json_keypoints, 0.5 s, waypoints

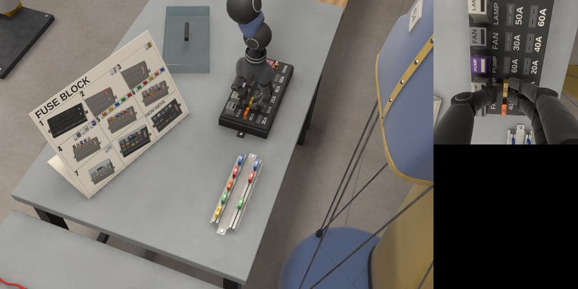R 454 -281 69, 0 0 -100, -97 26 0, 5, tips 0 -15 177, 15 13 178, -15 13 178. Base. Camera 462 737 1251, 6 -58 -81, -99 -10 0
{"arm": {"points": [454.2, -281.9, 189.0, 466.3, -284.8, 69.0, 441.8, -278.2, 69.1], "thumb": [0.0, -15.0, 176.5], "index": [15.2, 13.0, 178.3], "middle": [-15.2, 12.7, 177.8]}, "base": [0.0, 0.0, 0.000]}

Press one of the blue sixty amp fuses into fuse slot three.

{"arm": {"points": [454.1, -281.8, 199.2, 469.1, -285.4, 79.2, 439.2, -277.4, 79.3], "thumb": [0.0, -17.8, 176.6], "index": [15.2, 16.1, 178.3], "middle": [-15.2, 15.8, 177.8]}}
